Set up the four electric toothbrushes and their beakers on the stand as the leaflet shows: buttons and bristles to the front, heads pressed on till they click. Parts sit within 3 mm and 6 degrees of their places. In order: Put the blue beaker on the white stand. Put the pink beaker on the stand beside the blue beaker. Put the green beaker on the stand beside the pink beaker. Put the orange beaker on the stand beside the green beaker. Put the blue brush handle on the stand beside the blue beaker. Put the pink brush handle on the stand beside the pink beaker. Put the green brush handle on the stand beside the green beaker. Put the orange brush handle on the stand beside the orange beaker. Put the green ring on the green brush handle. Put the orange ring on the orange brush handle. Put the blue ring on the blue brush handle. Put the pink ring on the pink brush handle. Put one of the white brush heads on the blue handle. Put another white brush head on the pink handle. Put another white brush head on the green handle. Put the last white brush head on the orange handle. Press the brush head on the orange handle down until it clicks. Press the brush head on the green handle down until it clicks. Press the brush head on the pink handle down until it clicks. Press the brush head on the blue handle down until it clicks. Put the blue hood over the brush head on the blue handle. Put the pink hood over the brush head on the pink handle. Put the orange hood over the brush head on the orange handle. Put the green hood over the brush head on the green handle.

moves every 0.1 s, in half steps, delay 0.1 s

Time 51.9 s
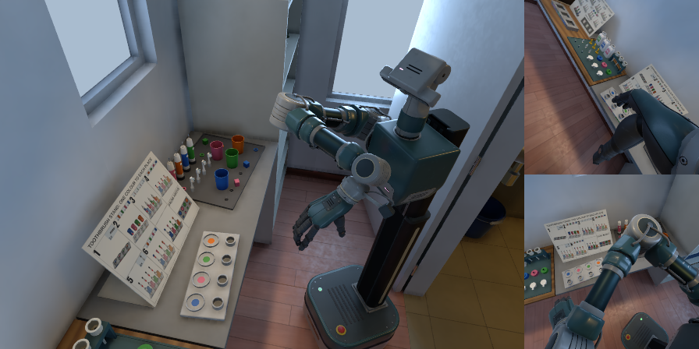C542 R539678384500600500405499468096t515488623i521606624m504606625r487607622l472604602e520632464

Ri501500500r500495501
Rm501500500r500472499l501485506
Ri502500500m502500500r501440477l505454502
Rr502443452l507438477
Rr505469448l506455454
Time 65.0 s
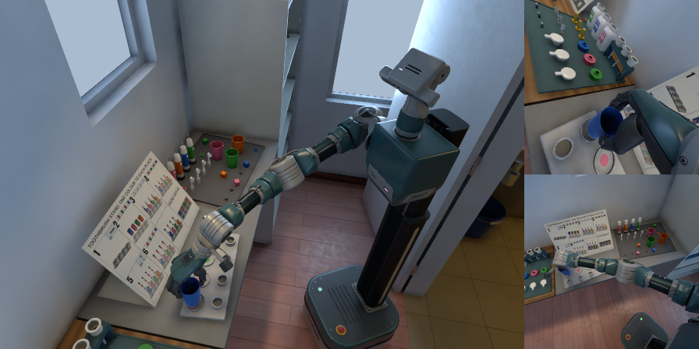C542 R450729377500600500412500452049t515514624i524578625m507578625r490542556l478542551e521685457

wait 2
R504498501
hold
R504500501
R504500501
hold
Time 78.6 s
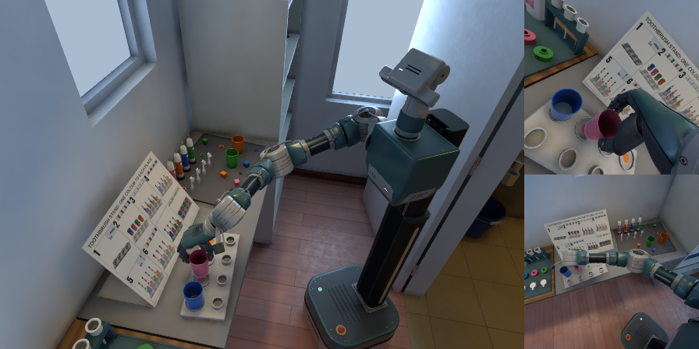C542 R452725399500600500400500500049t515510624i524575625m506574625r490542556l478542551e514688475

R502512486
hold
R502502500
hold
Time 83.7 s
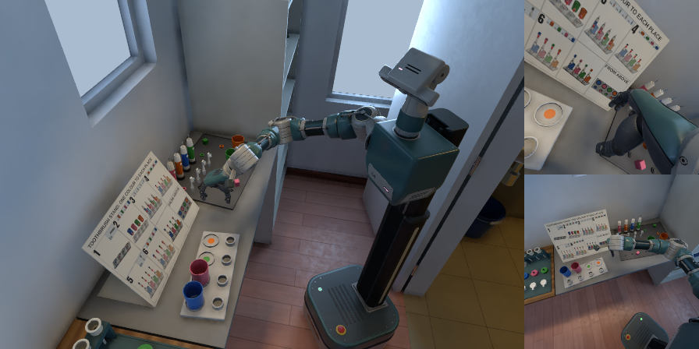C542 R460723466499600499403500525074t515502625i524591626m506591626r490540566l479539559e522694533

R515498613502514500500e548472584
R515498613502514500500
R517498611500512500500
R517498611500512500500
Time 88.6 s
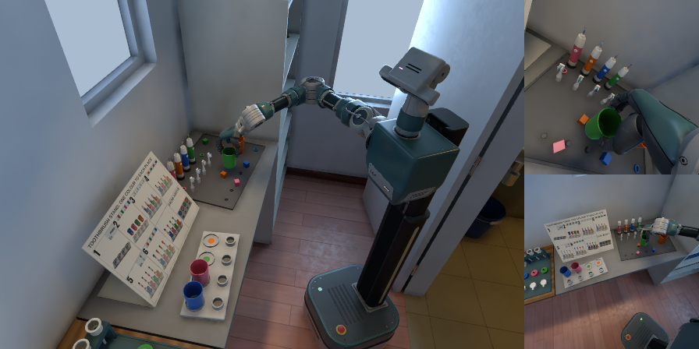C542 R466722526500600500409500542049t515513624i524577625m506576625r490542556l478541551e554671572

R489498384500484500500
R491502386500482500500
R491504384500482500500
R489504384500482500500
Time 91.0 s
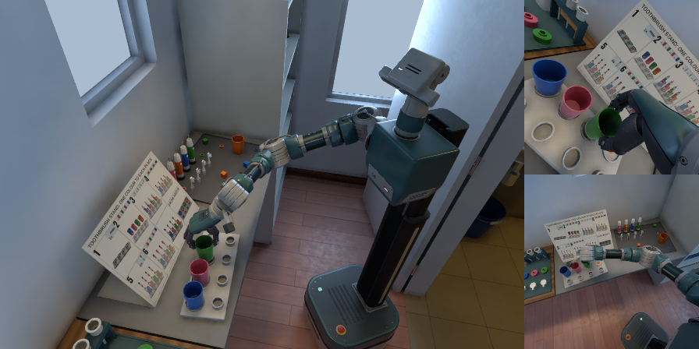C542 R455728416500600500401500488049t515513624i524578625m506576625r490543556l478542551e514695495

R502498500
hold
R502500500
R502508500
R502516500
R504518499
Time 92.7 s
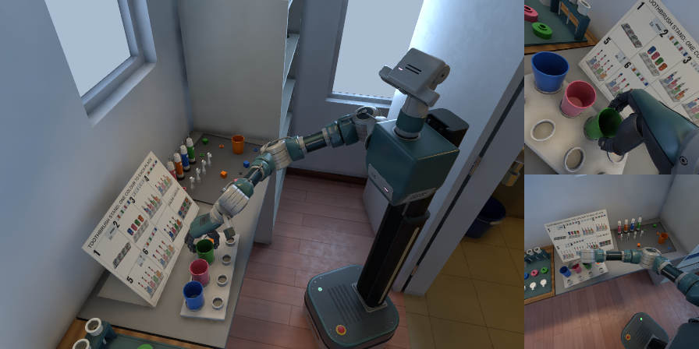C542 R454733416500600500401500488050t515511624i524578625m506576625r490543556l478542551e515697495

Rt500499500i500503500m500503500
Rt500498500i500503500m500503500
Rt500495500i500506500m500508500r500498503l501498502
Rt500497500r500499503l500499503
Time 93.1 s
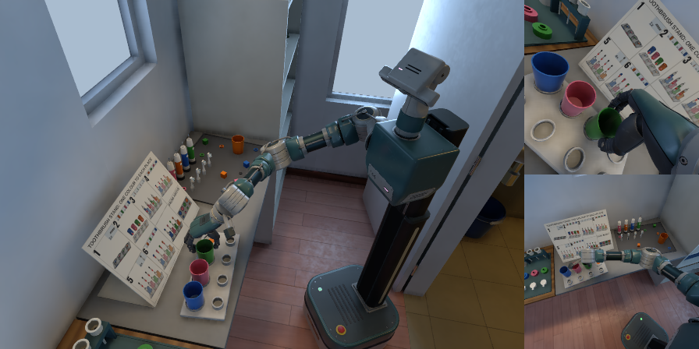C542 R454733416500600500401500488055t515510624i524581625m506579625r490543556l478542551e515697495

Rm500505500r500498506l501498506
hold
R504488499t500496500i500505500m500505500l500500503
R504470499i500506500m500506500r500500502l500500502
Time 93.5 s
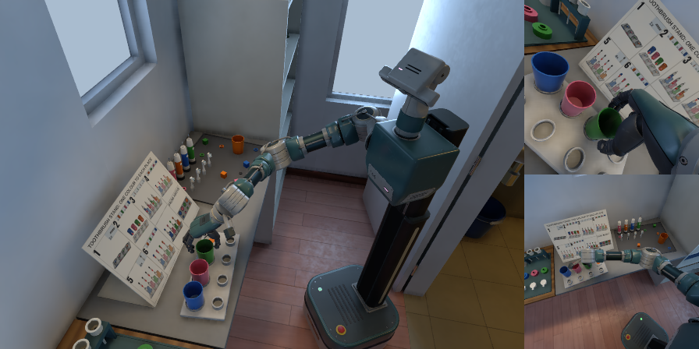C542 R454733416500600500401500488064t515507624i524586625m506586625r490541562l479539557e515697495

R503458508500502500500r500500502l500500502
R505458520500504500500r500500502e492480517
R508468543500508500500r500500502
R513480569500510500500
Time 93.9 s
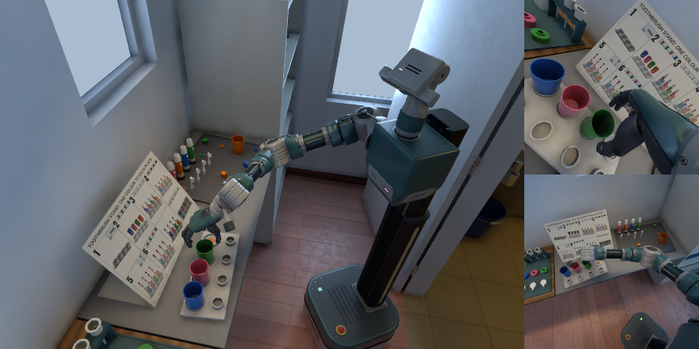C542 R455726418500600499401500489073t515503624i524591625m506592625r490541564l479539559e514695497

R516492591500514498500
R518498603500518498500
R517498609502520500500
R519498610502520500500e522498588
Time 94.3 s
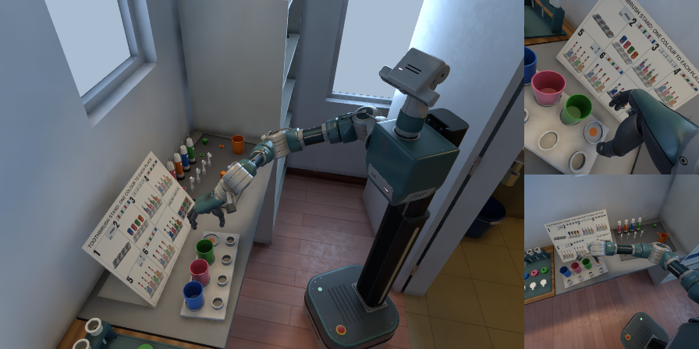C542 R457724435500600499400500499074t515503624i524591625m506592625r490541566l479539559e515695511

R519498610502522500500
R519498610502522500500
R517500611500522500500
R517498611500524500500
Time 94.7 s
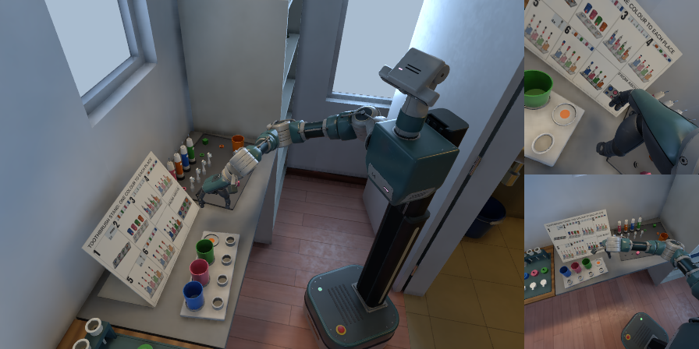C542 R460724458500600499401500514074t515503624i524591625m506592625r490541566l479539559e521695529

R517498611500526498500
R519498610502524498500e542476575
R519498610502524500500e544468575
R519498610502524500500
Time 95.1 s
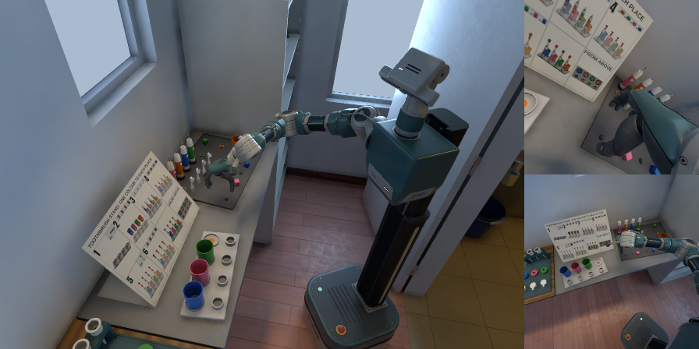C542 R463724481500600499405500531074t515503624i524591625m506592625r490541566l479539559e529693545

R519498610500526500500
R517498611500526500500
R517498611502526500500
R517498611502524500500
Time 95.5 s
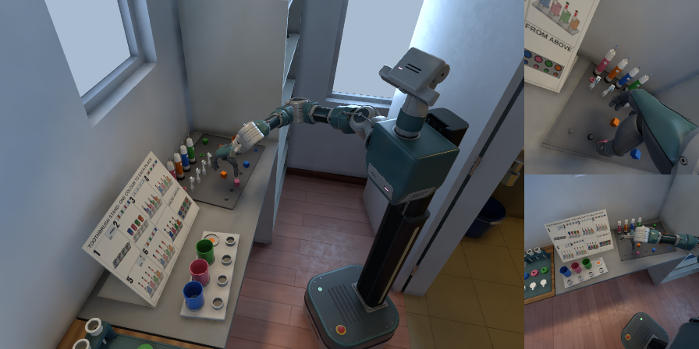C542 R466724505500600499412500547074t515503624i524591625m506592625r490541566l479539559e539686559

R517496611500524500500
R519496610500524500500
R519496610500522500500
R517498611500522500500
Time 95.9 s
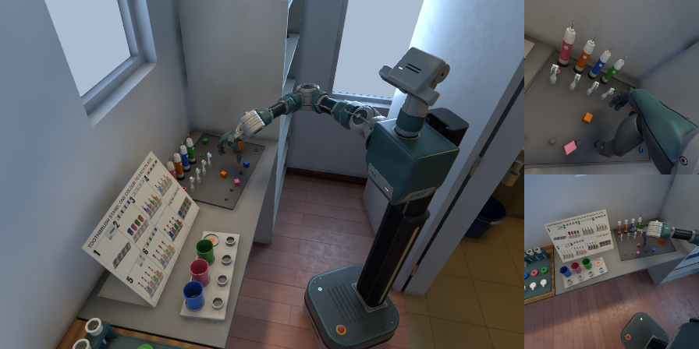C542 R469723528500600499421500562074t515503624i524591625m506592625r490541566l479539559e551675570

R517498609500522500500
R516498605502520500500
R515498597502518500500
R514498587500514500500
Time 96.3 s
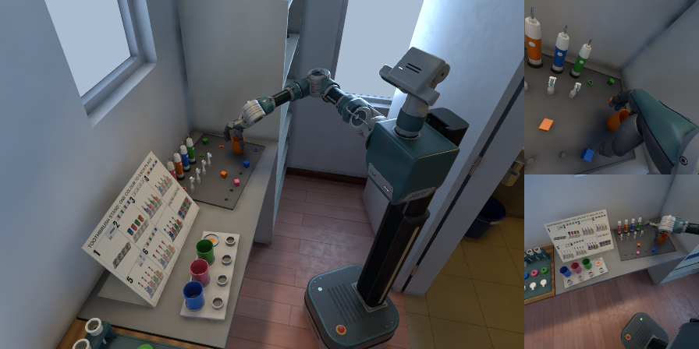C542 R472724553500600499432500574074t515503624i524591625m506592625r490541566l479539559e562660577

R513500571500512500500
R512504557500510500500
R507508539
R505508526500504500500
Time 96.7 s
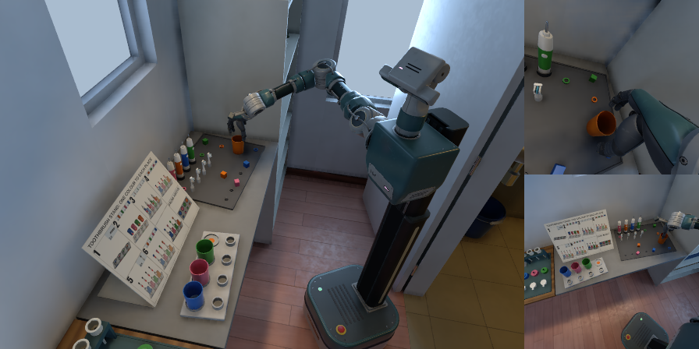C542 R474724566500600499438501579074t515503624i524591625m506592625r490541566l479539559e565655577

R506510511
R504506503
R502502502502502502500
R502500500
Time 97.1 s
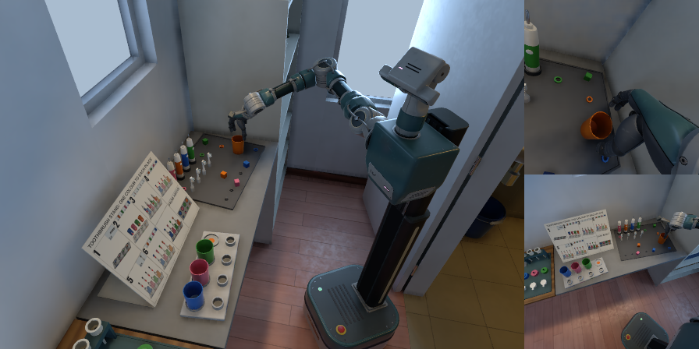C542 R474726570500600499439501580074t515503624i524591625m506592625r490541566l479539559e566654578

hold
hold
hold
R501508496
R499518496t500503500i500497500m500497500
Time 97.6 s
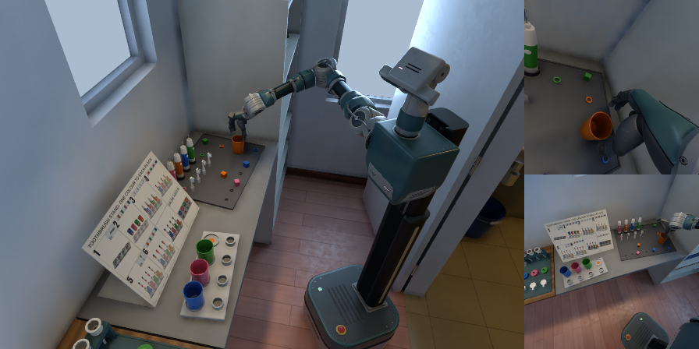C542 R474727570500600500440500580074t515503624i524591625m506592625r490541566l479539559e566654577

R499528496t500505500i500495500m500495500
R502530498t500505500i500495500m500495500
R504530497t500505500i500495500m500495500
R504524499t500505500i500495500m500495500
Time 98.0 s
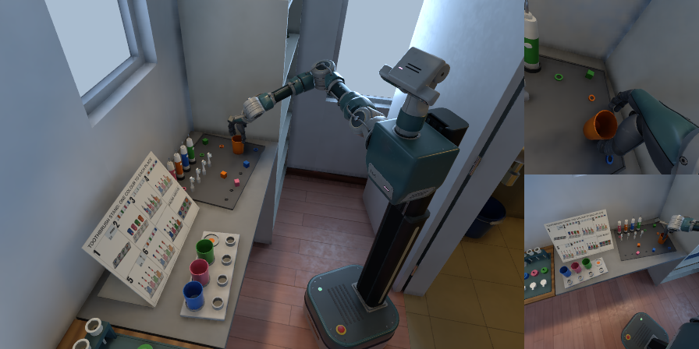C542 R473732570500600500440500580065t515507624i524587625m506587625r490541566l479539559e564656577

R504514497t500504500i500495500m500495500
Rt500504500i500495500m500495500
Rt500504500i500495500m500495500
Rt500504500i500495500m500495500
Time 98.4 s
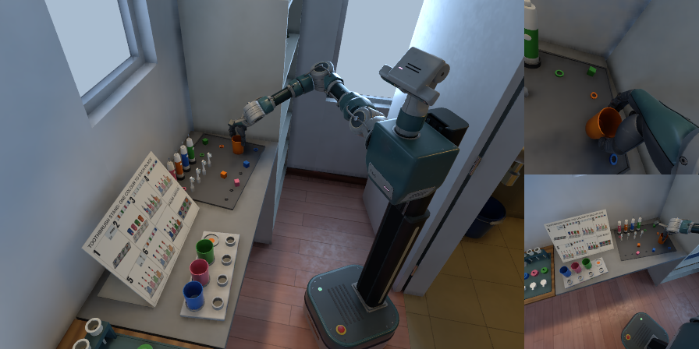C542 R474735570500600500440500580054t515512624i524581625m506581625r490541566l479539559e564657577

Rt500499500i499500500m500495500
Ri500501500m500495500
Rt501507500i500497500m500498499
Rt501515498i500493499m500496498r500500497l500500498
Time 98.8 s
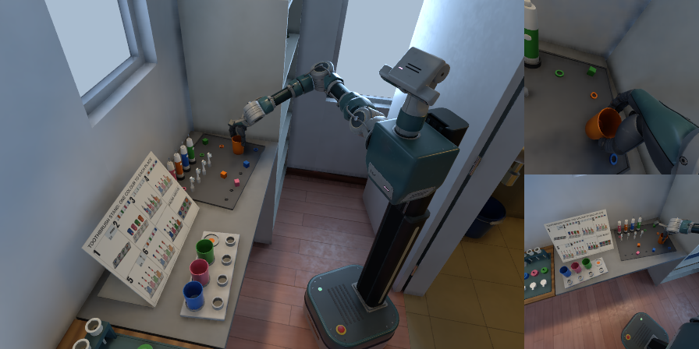C542 R474735570500600500440500580051t515511624i524579625m506576626r490541566l479539559e564657577

Rt501521497i499491499m500494498l501500497
Rt501518497m500492498r500500497
Rt501518498i499490499m500491498r500500497l501501498
Ri499489499l500500498
Rr500500497l500500498
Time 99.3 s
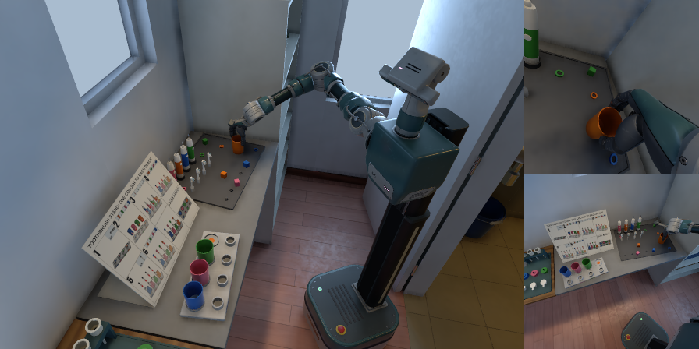C542 R474735570500600500440500580048t515514624i524578625m506577625r490541561l479540556e564657577

hold
R502496498r500501497l500501498
R501482494500498500500
R500466486500494500500
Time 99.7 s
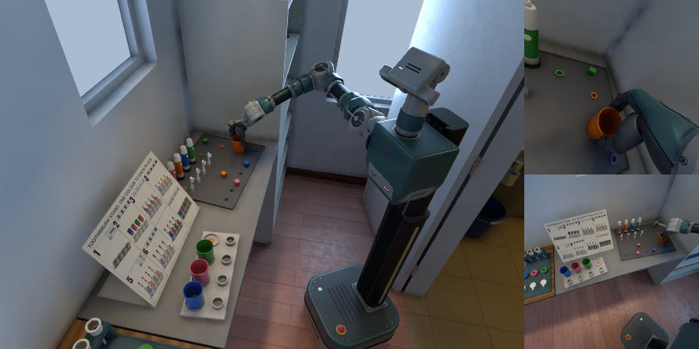C542 R474735570500600500440500580048t515514625i524578626m506576625r490541559l479540554e564657577

R499456464500490500500t501519497i499491498r499501498l500501498
R496460438500488500500
R490470413500484500500
R486480397500480500500
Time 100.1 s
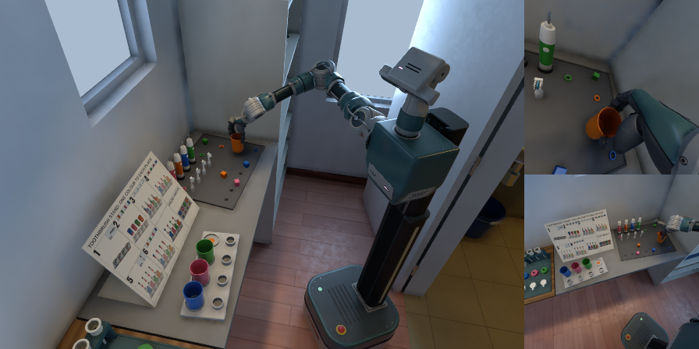C542 R473728563500600500436500576048t514514625i524578625m506576625r490542556l478542551e564657577

R487488389500476500500
R487492387500476500500
R489494386500476500500
R487494387500474500500e451558468
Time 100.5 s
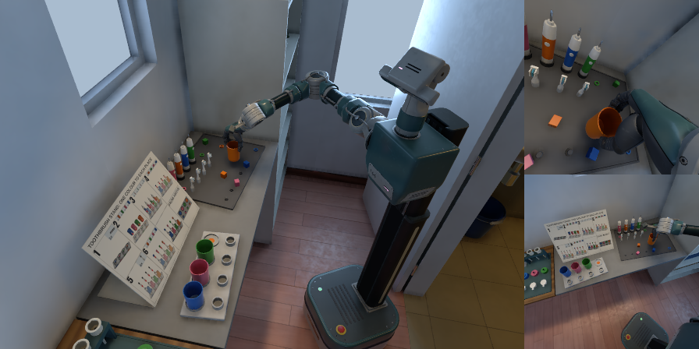C542 R470725541500600500425500566048t514514625i524578625m506576625r490542556l478542551e557668574

R487496387500474500500e451554464
R487494387500472500500e448548458
R489494386500472500500
R487494389498472500500
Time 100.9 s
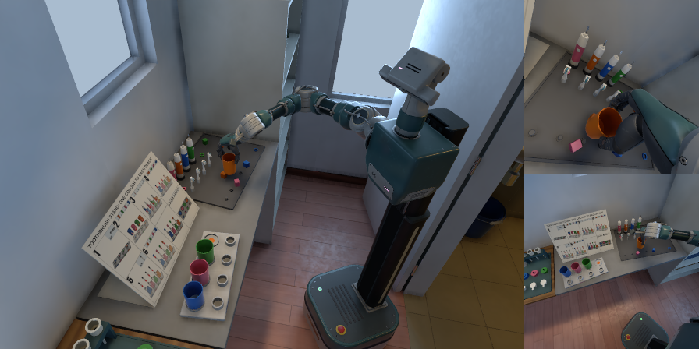C542 R467724518500600500414500551048t514514625i524578625m506576625r490542556l478542551e547680567

R489494388498474500500
R487494389500474500500
R487494387500472500500
R487494387500472500500
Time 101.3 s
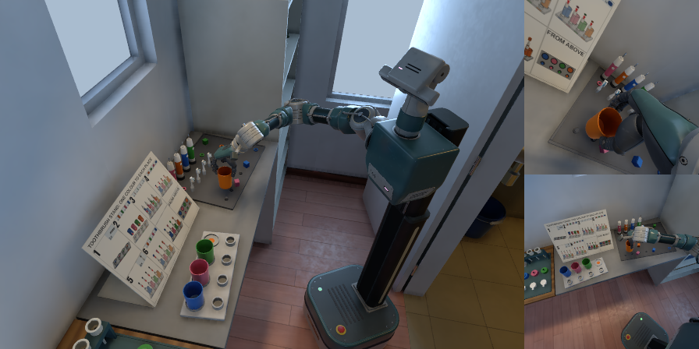C542 R464723495500600500406500533048t514514625i524578625m506576625r490542556l478542551e536688555

R487492387498474502500
R487494389498474502500e457514431
R487494389498474500500e458508429
R489494388500476500500e460504425
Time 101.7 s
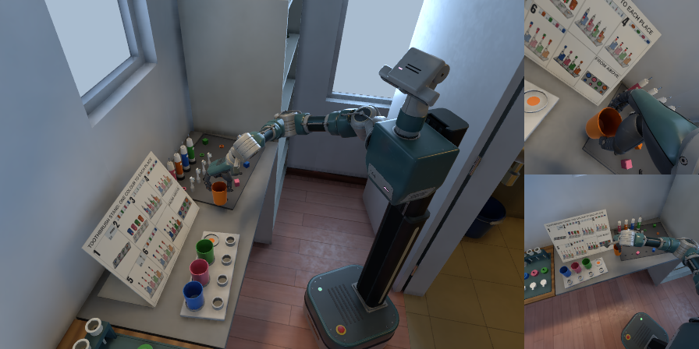C542 R461722472500600500401500515048t514514625i524578625m506576625r490542556l478542551e526693540

R489496390500478500500
R488496397498478502500
R490502409498482502500
R492510422500486502500
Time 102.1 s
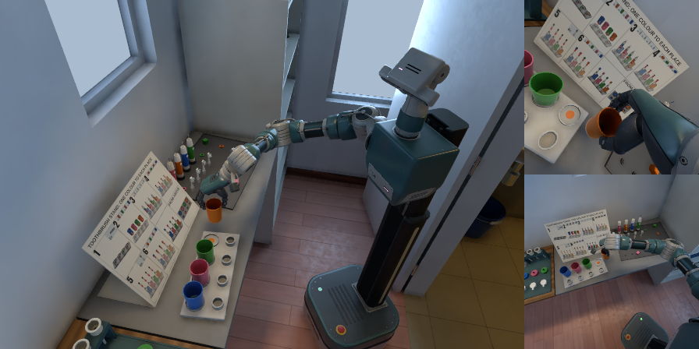C542 R458721450501600500400501498048t514514624i524578625m506576625r490542556l478542551e519694524

R496518440500488500500
R496522456498492500500
R499522476498494500500
R502518488
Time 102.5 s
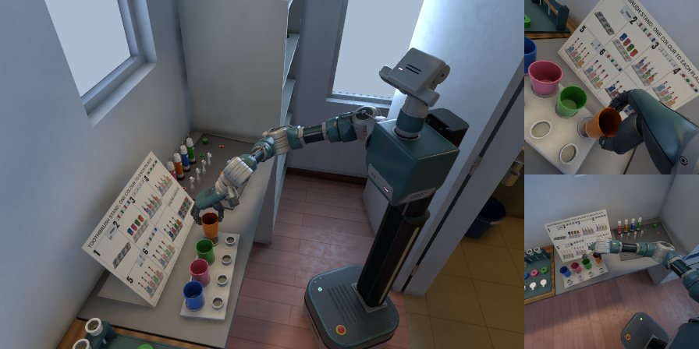C542 R457724437501600500401501489048t514514624i524578625m506576625r490542556l478542551e516696514

R504512497
R504506497
hold
Rt503519497r500501500
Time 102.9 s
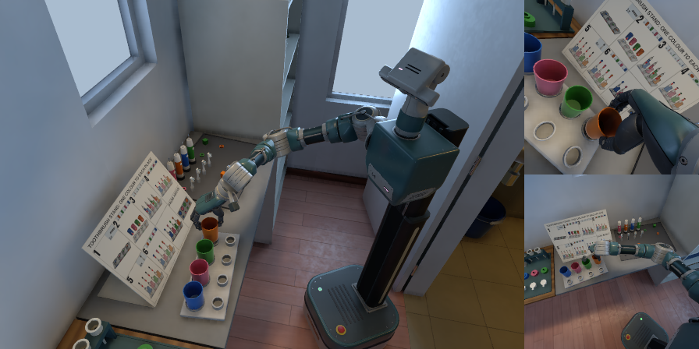C542 R457728436500600499401500488048t514514624i524578625m506576625r490542556l478542551e517697513

hold
hold
R502508500502498502500
R500516498
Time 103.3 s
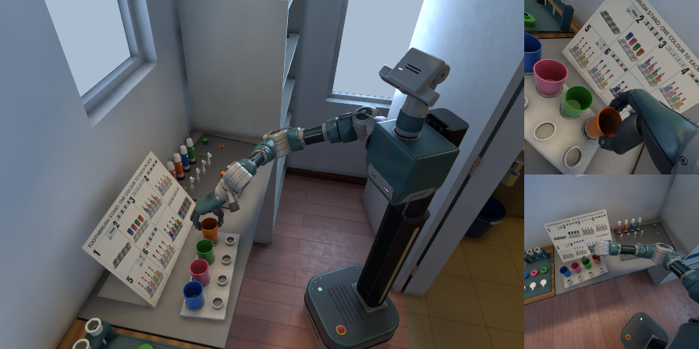C542 R457728435500600499401500488048t516514625i524578625m506576625r490543556l478542551e517697513

R502520498
R502516498t500518497i499490499
R502514500
R502510500
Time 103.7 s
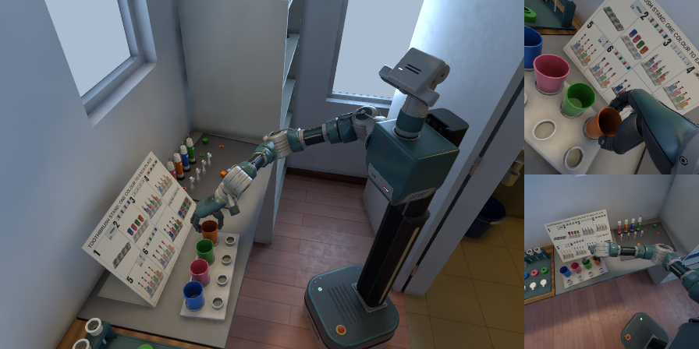C542 R456732435500600500401500487048t515514624i524578625m506576625r490543556l478542551e518699513

hold
hold
hold
Rt501509499i499495499m500496499
Rt500501500i500499500m500499500
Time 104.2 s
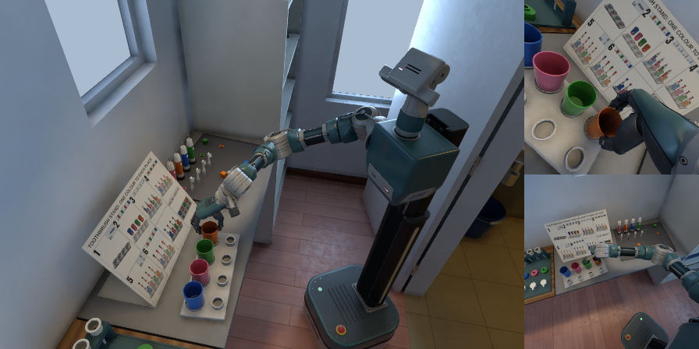C542 R456733435500600500401500487048t515514624i524578625m506576625r490543556l478542551e518699513

Rt500499500i500501500m500501500
Rt500499500i500502500m500502500
Rt500499500i500503500m500502500
Rt500498500i500503500m500503500
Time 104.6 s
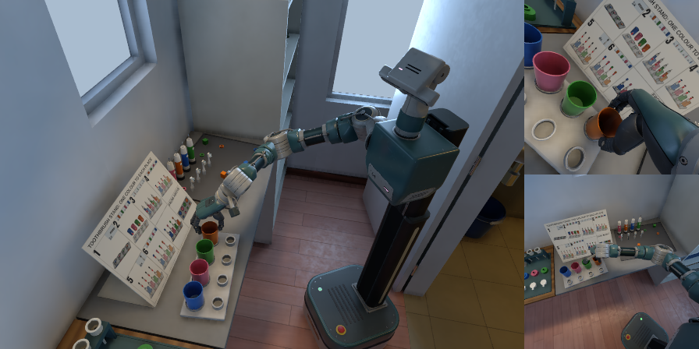C542 R456733435500600500401500487052t515512624i524580625m506578625r490543556l478542551e518699513

Rt500494500i500506500m500508500r500499502l500499501
Rt500496500m500507500r500498506l501498505
Rr500499505l500499504
Rl500499503
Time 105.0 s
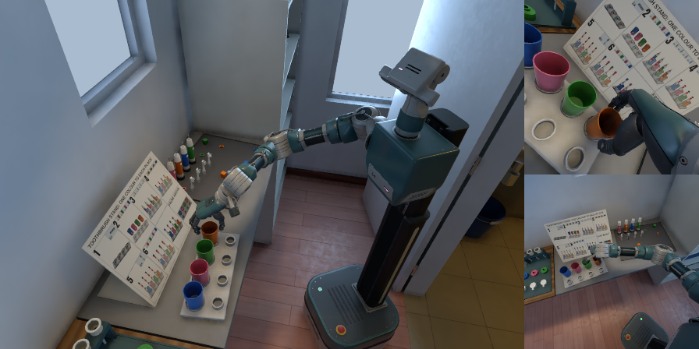C542 R456733435500600500401500487063t515507625i524586625m506586625r490541560l478540554e518699513

R502490500t500495500i500505500m500505500r500500502l500500502
R504474499m500505500r500500502
R501458506t500507500i500493500m500493500r500499504l501499504
R494452519t500511500i500487500m500488500
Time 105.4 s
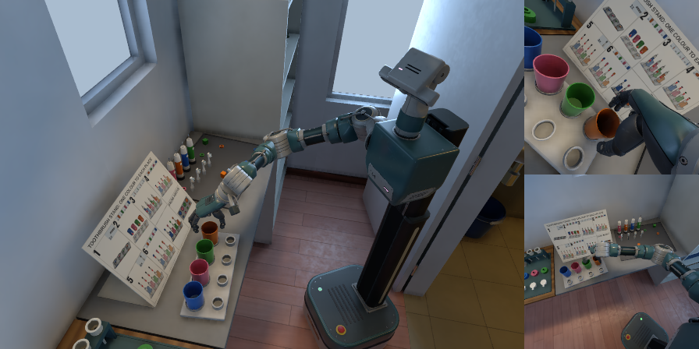C542 R457730436500600500401500487071t515503625i524590625m506590625r490541563l478540557e517699513

R485456540t500511500i500488500m500488500e496474529
R478466563t500503500i500495500m500495500e502474546
R471472583t500502500i500497500m500497500
R466476593t500503500
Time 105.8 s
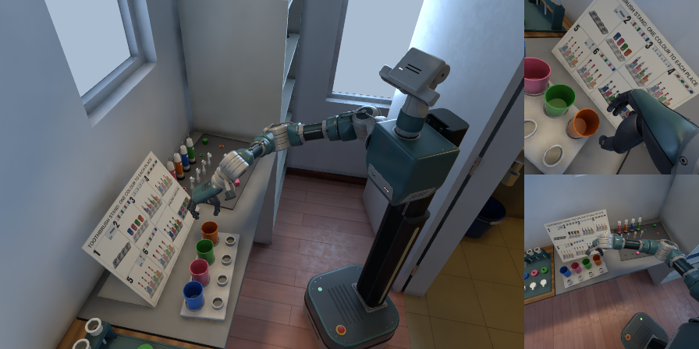C542 R452722445500600500401500487047t515514625i524577625m506577625r490540566l479539560e517694519

R465474598500498500500t500504500
R465474600i500498500m500497500l500501499
R465474600500498500500i499500500m500499500l500501500
R463476600i500501500
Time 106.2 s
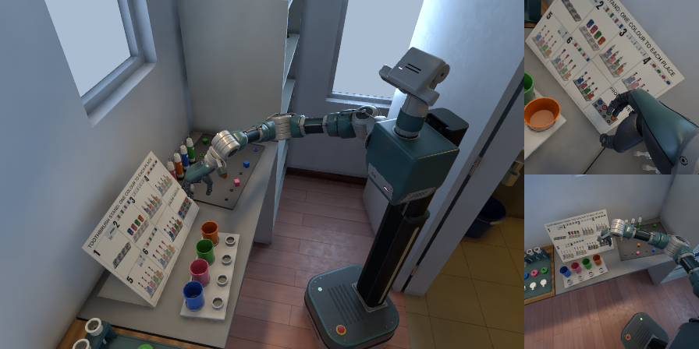C542 R444717466500600500401500486041t515518625i524574625m506574625r490540566l478539559e520690531

R463474600500498500500i500501500m500501500e516474546
R463474600m500501500e516472542
R465472600
R465472598
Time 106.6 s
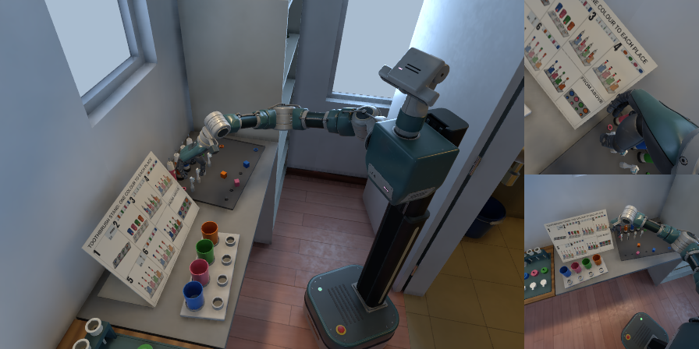C542 R436712487500600500401500485042t515518625i524575625m506575625r490540566l478539560e523685541

R463474598500498502500
R463476600
R465474600
R465474598500498500500
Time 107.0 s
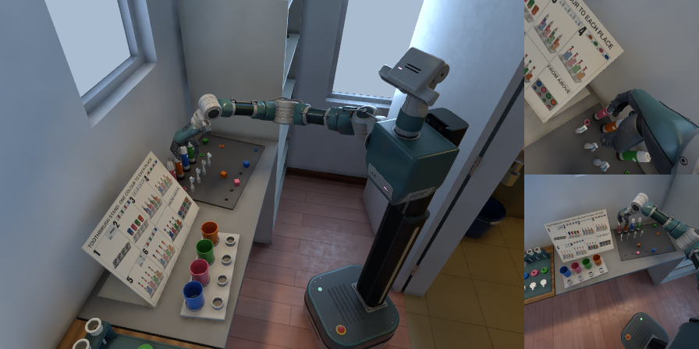C542 R428707507500600500401500484042t515518625i524575625m506575625r490540566l478539560e525681545

R468480591
R471486583
R475496570500500502500
R481508557
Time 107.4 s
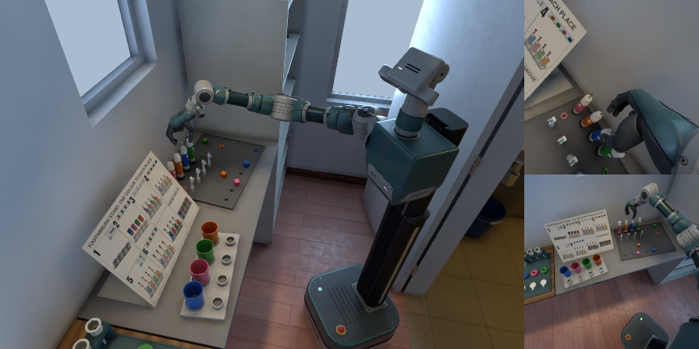C542 R421704526501600500401501483042t515518625i524575625m506575625r490540566l478539560e523677544

R489516538
R495518521
R499514508
R502510502
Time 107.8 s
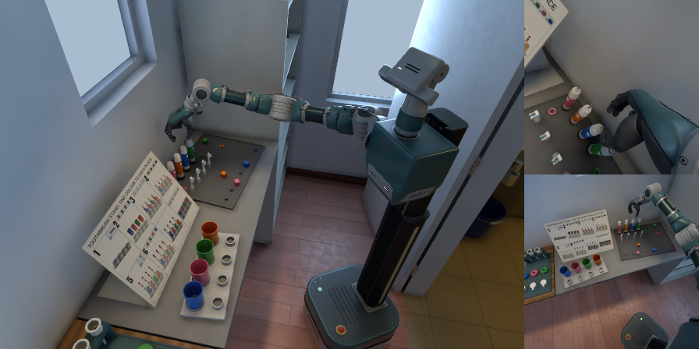C542 R418708533500600500401500483042t515518625i524575625m506575625r490540566l478539560e522676543

hold
R504500497
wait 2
R506508501
R506518503
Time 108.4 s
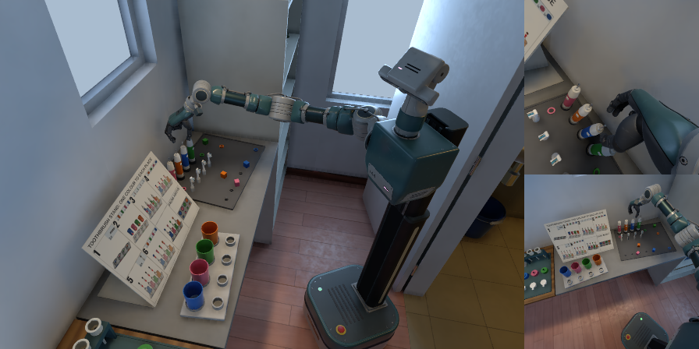C542 R417709533500600500401500483042t515518625i524575625m506575625r490540566l478539560e522677543

R506528501
R504530499
R504534497
R504536497
